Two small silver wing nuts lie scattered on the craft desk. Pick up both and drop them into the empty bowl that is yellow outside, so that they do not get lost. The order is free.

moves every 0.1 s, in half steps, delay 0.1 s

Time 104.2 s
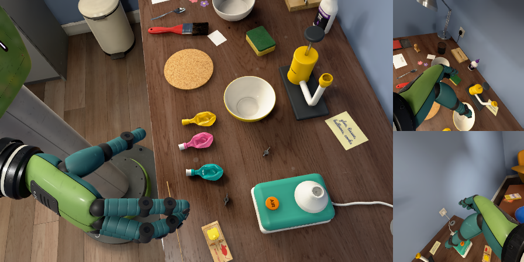C565 R478578275581543541550487415096t515488623i521606624m504606625r487607622l472604602e395615218 L501601398569563464480470407096t515512623i521394624m504394625r487393622l472396602e428540462

hold
Rm500498500
Ri498500500m500481499r500489501l500498501
Ri496500500m500456485r500458494l502476507
Ri495500500m502444462r502436467l506446496
Rm502458456r503448447l507438468
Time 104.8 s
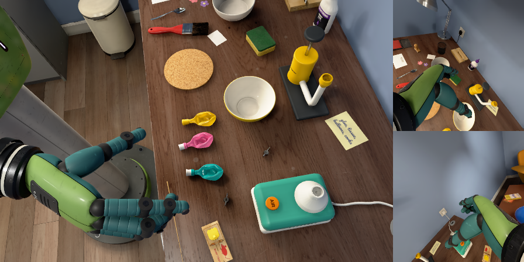C565 R478578275581542541550487415081t515488623i517606624m504562610r488564614l474578609e395615218 L501601398569563464480470407096t515512623i521394624m504394625r487393622l472396602e428540462

Ri498500500m502481468r502475456l504461454
Rl502488462
Rm500499494l500500484
Ri500499500m500500495r500501495l501501494
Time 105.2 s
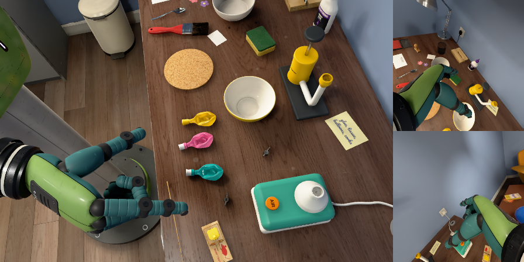C565 R478578275581542541550487415072t515488623i516605624m506543578r490539571l479539562e395615218 L501601398569563464480470407096t515512623i521394624m504394625r487393622l472396602e428540462

R502512498500496502500t500506501i499494501
R509530497497490504500t500511501i499489501
R515552495495484503500t500512501i500485501
R519570493495478505500t500513500i500486500
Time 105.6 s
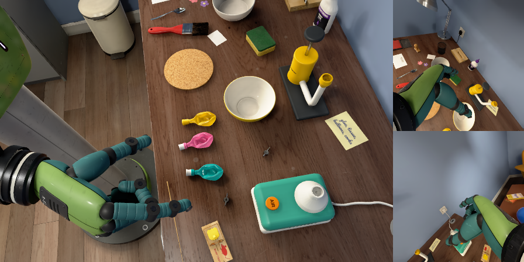C565 R480586275576545547558486420053t515499624i515591625m506543574r490540567l479539559e389617216 L501601398569563464480470407096t515512623i521394624m504394625r487393622l472396602e428540462

R521584494495472507500t500513500i500487500e432500472
R526592492492468509500t500513500i500488500
R528600493492466509500t500513500i500494500
R528602493492466509500t500505500i500495500
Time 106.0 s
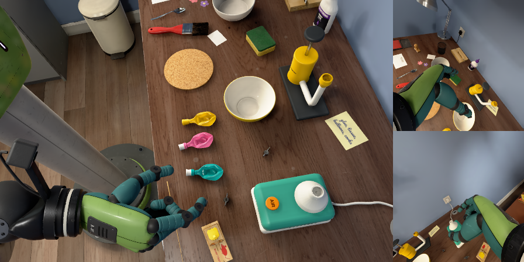C565 R485604274562552559574486434033t515513624i515579625m506543574r490540567l479539559e376617211 L501601398569563464480470407096t515512623i521394624m504394625r487393622l472396602e428540462

R528602493492466509500t500503500i500496500
R527602495492466511500t500502500e497474483
R527602495490466510500t500503500i500498500e513470484
R527600495490466508500t500504500i500495500r500500499e526468488
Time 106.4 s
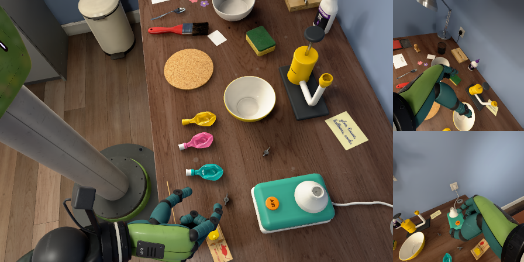C565 R490626274542560568589489456028t515517624i515575625m506543574r490540567l479539559e375612208 L501601398569563464480470407096t515512623i521394624m504394625r487393622l472396602e428540462

R527600497492468509500t501511498i501488498m500500497r500500497l500500498e540466493
R527596497492470509500t500503500i500497500m501500500r500500499l500499500e551462497
R525590496492470509500t500498500i500504500m500500501l500500501e559466502
R523584496490472508500r500500501
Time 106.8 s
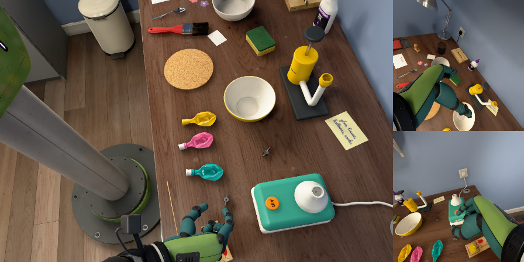C565 R495647274521566572597493479020t516522624i516571625m507543573r490540565l479539559e385605207 L501601398569563465480470407096t515512623i521394624m504394625r487393622l472396602e429540462

R523582496490474508500
R522588502492470509500
R523596506492468509500
R519594507493474505500
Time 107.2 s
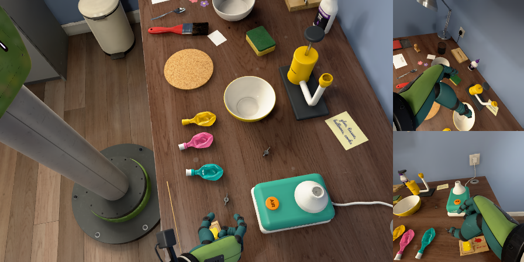C565 R499667274501571571600499500026t515519624i515575625m506543574r490540566l479539560e395614217 L501601398569563465480470407096t515512623i521394624m504394625r487393622l472396602e429540462

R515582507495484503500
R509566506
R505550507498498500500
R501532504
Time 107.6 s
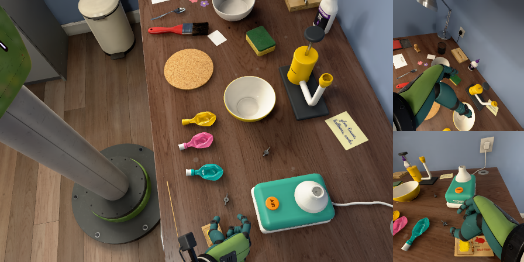C565 R502681275494572570600500508026t515519624i515575625m506543574r490540566l479539560e401622228 L501601398569563464480470407096t515512623i521394624m504394625r487393622l472396602e429540462

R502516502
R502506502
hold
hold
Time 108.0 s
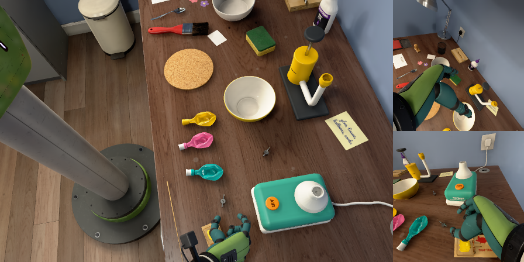C565 R502684276495572569600500508026t515519624i515575625m506543574r490540566l479539560e401623229 L501601398569563464480470407096t515512623i521394624m504394625r487393622l472396602e428540462

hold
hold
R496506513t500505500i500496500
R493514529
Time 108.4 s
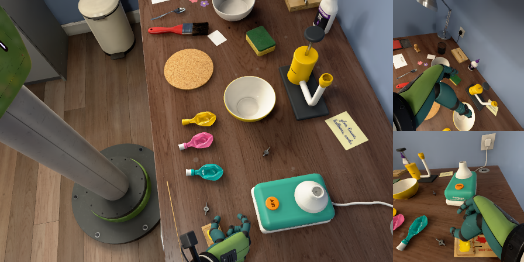C565 R501684276495572569600500508025t515519624i516574625m506543574r490540566l479539560e401623229 L501601398569563464480470407096t515512623i521394624m504394625r487393622l472396602e428540462

R491524539e501508508
R491528539t500503500i500497500
R492528531t501513497i501487497m500500498r500501498l500500498
R494526521t499500500i500499500m500501500r500501500l500499500
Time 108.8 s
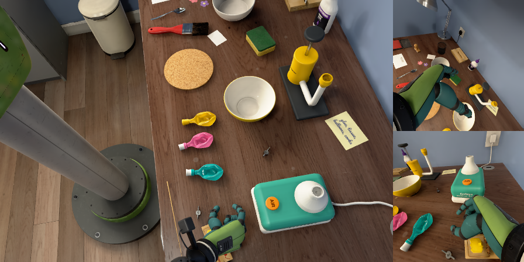C565 R499690284495572569600500508015t516526624i516568625m506543574r490540565l479539559e401626232 L501601398569563464480470407096t515512623i521394624m504394625r487393622l472396602e428540462

R497518508t500509498i500491498m500500499r500500499l500500499
R499510504t499494502i499506502m500500501r500500501l500500501
Rt500495501i499504501
Rm500500501r500500501
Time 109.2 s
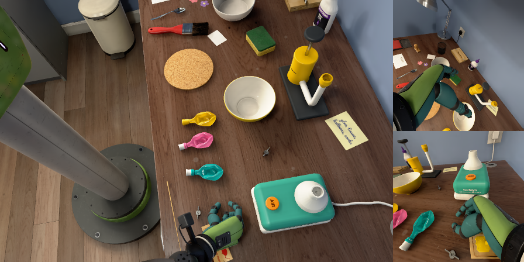C565 R499692286495572569600500508013t515527624i515568625m506543574r490540565l478539559e401627234 L501601398569563464480470407096t515512623i521394624m504394625r487393622l472396602e428540462

Rl501500500
hold
R498498500t500498500i500502500
R496486497
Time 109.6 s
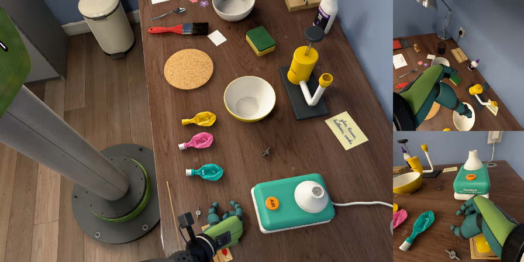C565 R499692286495572569600500508018t515524624i515570625m506543574r490540566l479539560e401627234 L501601398569563464480470407096t515512623i521394624m504394625r487393622l472396602e428540462

R495472495
R487466494494506501500
R479470490486512501500
R474474487484514501500
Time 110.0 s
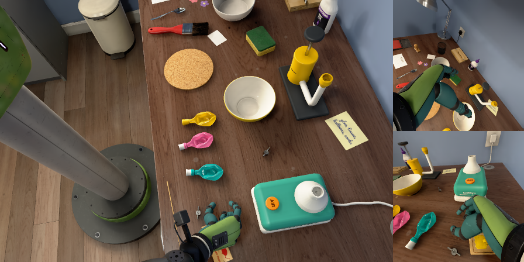C565 R496686284497576565600501503020t515522624i515571625m506543574r490540566l479539559e399621225 L501601398569563464480470407096t515512623i521394624m504394625r487393622l472396602e428540462

R470482488486514501500
R467486490487516502500
R463492491486516501500
R461500489484516501500
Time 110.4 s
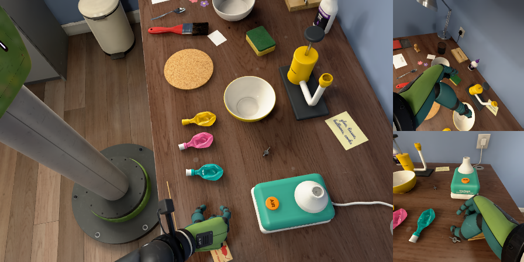C565 R489683281504582557600501492020t515522624i515571625m506543574r490540566l479539559e395612216 L501601398569563464480470407096t515512623i521394624m504394625r487393622l472396602e428540462

R462508485484518501500
R466518486484516501500
R472528489488510500500
R481536495
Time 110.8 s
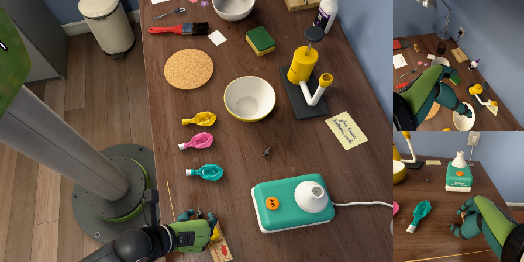C565 R482687278509588546598500481020t515522624i515571625m506543574r490540566l479539559e385619216 L501601398569563464480470407096t515512623i521394624m504394625r487393622l472396602e428540462

R490532498
R496522501500500500500
R500510500
R500504500
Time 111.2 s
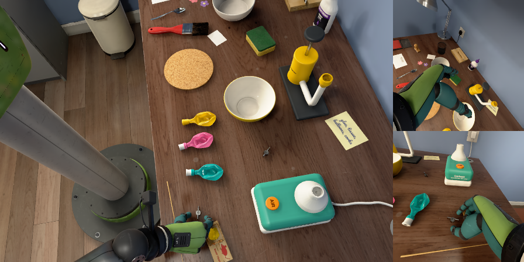C565 R481692278509588546598500481020t515522624i515571625m506543574r490540566l479539559e384622218 L501601398569563464480470407096t515512623i521394624m504394625r487393622l472396602e428540462

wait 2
R500504500t500505500i500495500
R500506500
R500508500
Rt499504500i500495500
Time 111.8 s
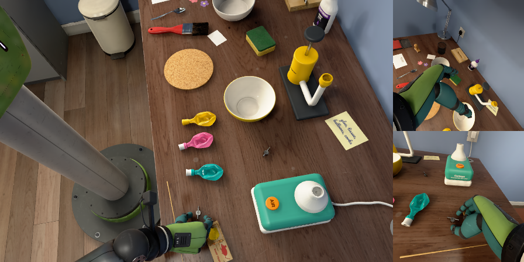C565 R481692278510588546598500481015t516526624i515568626m506543574r490540566l479539559e384622218 L501601398569563464480470407096t515512623i521394624m504394625r487393622l472396602e428540462

Rt499504500i500495500
Ri500494500
Rt499505500i500493500
Ri500493500
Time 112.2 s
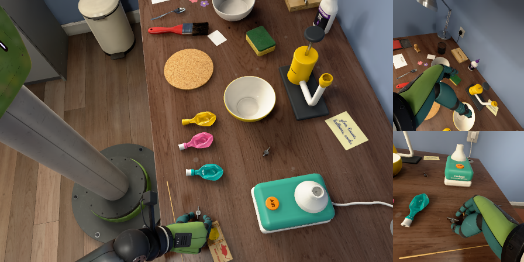C565 R482692278510588546598499481010t516529625i516564626m506543574r490540566l479539559e384622218 L501601398569563464480470407096t515512623i521394624m504394625r487393622l472396602e428540462

R496508499t499504500i500492499
Rt500505500i501491499
Ri501492499
Rt499505500i501494500
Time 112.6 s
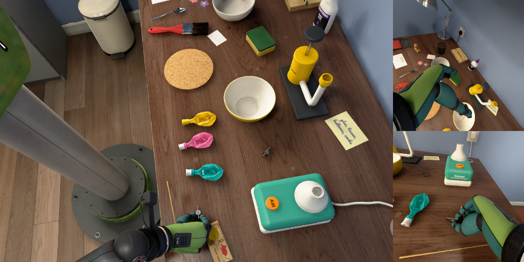C565 R481692278509588546598500481001t516534625i516556626m506543574r490540566l479539559e384622218 L501601398569563464480470407096t515512623i521394624m504394625r487393622l472396602e428540462

Rt499502499i500498499
Rt499508497i501493497m500500499r500500499l500500499
R500500500t500515495i502487494m500500497r500500497l500500497
R500492500t500518493i503484493
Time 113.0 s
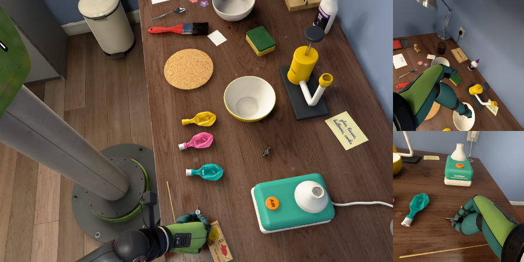C565 R481692278509588546598500481000t516537624i517552624m506543573r490540565l479539558e384622218 L501601398569563464480470407096t515512623i521394624m504394625r487393622l472396602e428540462

R500478500t501512496i502489496m500500497r500500497
R500466500t500505499i501494498m500500497r500500497l501501498
R500456500t501503499i501495498m500500497l501501498e501478484
R502454500m500500497r500500497l501501498e503476484
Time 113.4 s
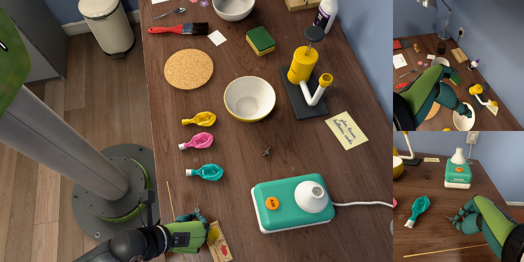C565 R481684278509588546598500481000t516537624i517551624m506544569r490540561l479540555e384619215 L501601398569563464480470407096t515512623i521394624m504394625r487393622l472396602e428540462

R500470500m500500497r500500497l500500498
Rt500506498m500500497l500500498
hold
Rm500501498r500501499l500501498
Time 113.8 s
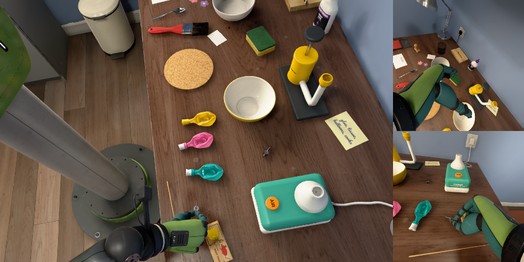C565 R481682278509588546598500481000t516538623i517551624m506544566r490540558l479540553e384617214 L501601398569563464480470407096t515512623i521394624m504394625r487393622l472396602e428540462

R502498502
R504482509
R511466520t501505499m500500499r499501499
R519460540500502498500
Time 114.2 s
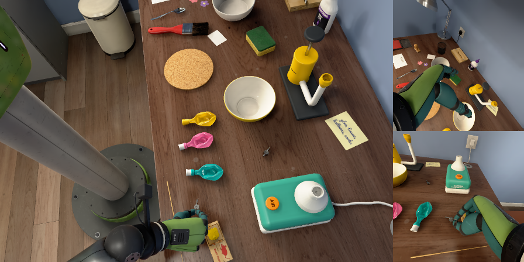C565 R482678280509588546598500481000t516538623i517551624m506545564r490541558l478541552e385617214 L501601398569563464480470407096t515512623i521394624m504394625r487393622l472396602e428540462

R528460560501502496500
R537462578500500490500
R541466589501500486500e546530551
R542476593501502486500e546534559
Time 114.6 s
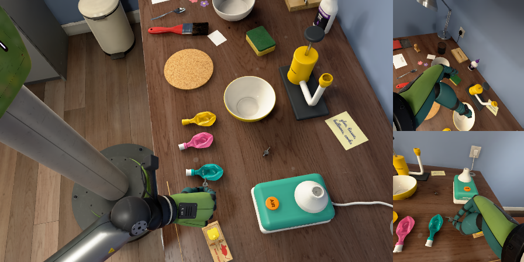C565 R490670295515587546598494480000t516538624i517552624m506545564r490542557l478541552e393622222 L501601398569563465480470407096t515512623i521394624m504394625r487393622l472396602e429540462

R544480595499502484500e545536569
R543486599499502484500e543538577
R544490597501502484500
R544494597501502484500r500501499
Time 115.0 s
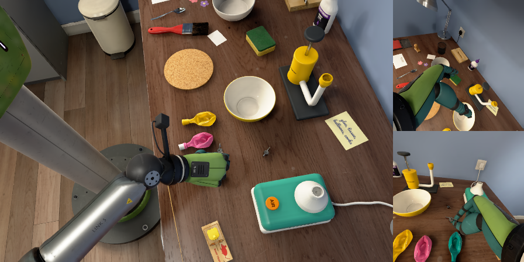C565 R499666316526585546596483479000t516538624i517552624m506545564r490542557l478541552e402630238 L501601398569563465480470407096t515512623i521394624m504394625r487393622l472396602e429540462

R543496599501500484500t501506498i501494498
R543502599501500484500t501508497i501492497m500500499e532522593
R544508595501502484500t501510497i501491497e529518597
R544514595501502484500t502511496i502489495e524516604
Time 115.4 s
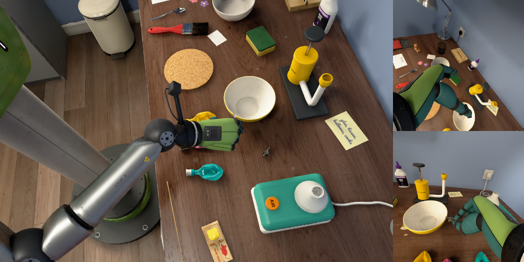C565 R509667337535581546593472478000t516538623i517551625m506545563r490542556l478541551e409635259 L501601398569563465480470407096t515512623i521394624m504394625r487393622l472396602e429540462

R542522597501502484500t502513496i502487495r500501499e526504602
R541532591501502486500t502514495i503486494e534488593
R537540580499502486500l500501499e537476586
R528548560t502514495i502485494e532472573
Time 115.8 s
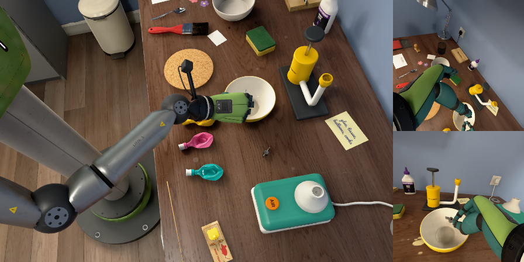C565 R518673357544577546590462477000t516539624i520551625m506545563r490543556l478541551e416633279 L501601398569563465480470407096t515512623i521394624m504394625r487393622l472396602e429540462

R520550538i499485493e524474559
R511542516e515482539
R505530505e506490523
R502516500t503512496i500488495e502496511
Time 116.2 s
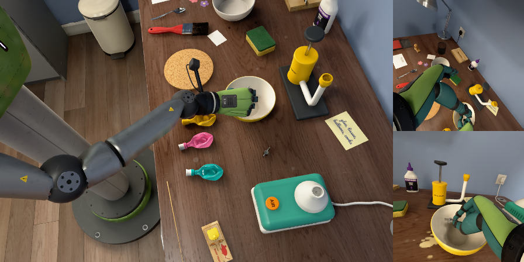C565 R521682362545576546589461477000t516539624i520550625m506545563r490543556l478542551e420629289 L501601398569563465480470407096t515512623i521394624m504394625r487393622l472396602e429540462

Rt503507498i498493497m500501499
Rt503506499i498495498m500501500
Rt502506498l500499501
Rt502505498i500496498l500500501
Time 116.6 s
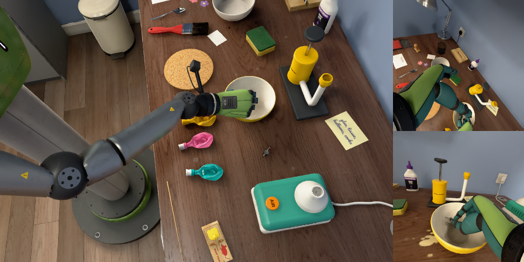C565 R521682362545577546589461477000t516538624i517551625m506546563r490543556l478542551e420629289 L501601398569563464480470407096t515512623i521394624m504394625r487393622l472396602e428540462

R500498500t500502499i500498499l501500500
R500494500t500499500i501500500l500501499
R500486498t500499500i501501500
R499474494t500498500i501502500
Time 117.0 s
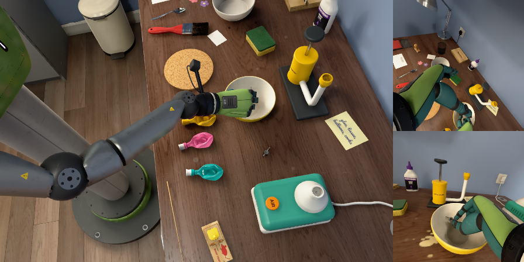C565 R521681362545577546589461477000t516536624i518552625m506546563r490543556l478543550e420629288 L501601398569563464480470407096t515512623i521394624m504394625r487393622l472396602e428540462

R499460482t500498500i500502500e517484452
R495454469504504501500t500494500i499507500m500499501r500499502l500500501e519478438
R494456452509512504500t499489500i498513500m500499505l501497503e507490436
R492462442517522507500t499484500i498518500m500500506r500498506l501497506e494502442
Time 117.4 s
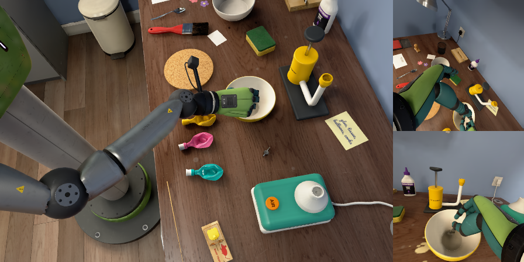C565 R521672356547575546588463472006t516531624i517559625m506545565r490542557l477542551e423626277 L501601398569563464480470407096t515512623i521394624m504394625r487393622l472396602e428540462

R492472433519526509500i498516500m500497506r500499504l502497505e490502443
R491480427521528510500t500493500m500498504r500499506l501499505e485506447
R491488425521528508500m500499505r500499505l501500504e480512454
R491496425521528508500r500498503e475516459
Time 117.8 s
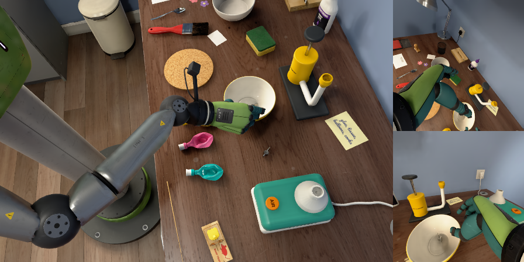C565 R519667341551572547582475449025t515519624i515575625m506543571r490541564l479539558e419628265 L501601398569563464480470407096t515512623i521394624m504394625r487393622l472396602e428540462

R493504426519528509500r500500502e474516465
R495512426519528509500r500500501e473516471
R495522428521528510500e474518477
R496530432521528508500e475518483
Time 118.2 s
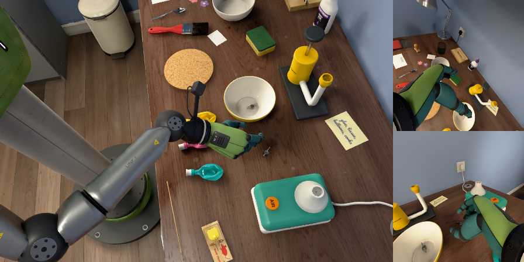C565 R518669324556568547571489430026t515519624i515575625m506543574r490540566l479539559e414631258 L501601398569563464480470407096t515512623i521394624m504394625r487393622l472396602e428540462

R500540445517526507500
R501546460513520506500
R504546478508512503500
R504542489
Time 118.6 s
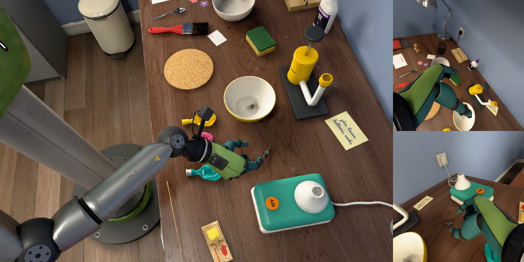C565 R518678315560566545560500420026t515519624i515575625m506543574r490540566l479539559e410635259 L501601398569563464480470407096t515512623i521394624m504394625r487393622l472396602e428540462

R504526499500500500500
R502514500
hold
R500502500
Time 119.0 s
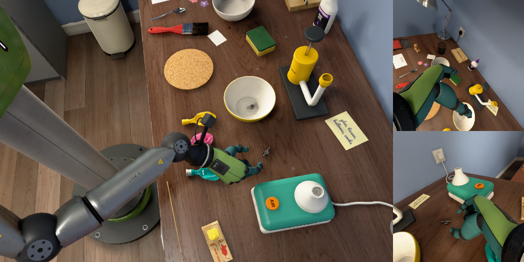C565 R519682315560566545560500420026t515519624i515575625m506543574r490540566l479539559e409636261 L501601398569563464480470407096t515512623i521394624m504394625r487393622l472396602e428540462

hold
hold
R513510506t500505500i500496500
R528520513
R537528519e528488546
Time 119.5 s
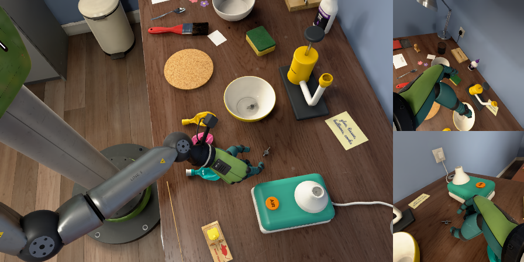C565 R521684316560566545560500420021t515522624i515572625m506543574r490540566l479539559e411635264 L501601398569563464480470407096t515512623i521394624m504394625r487393622l472396602e428540462

R535534519t500501500e530484550
R526534513t500506499i500493499m500500499r500500499l500500499e527484543
R517530509t500499500i499500500m500500501r500500501l500499500e523484531
R509520504t500506499i500495499m500500499r500500499l500500499e517486517
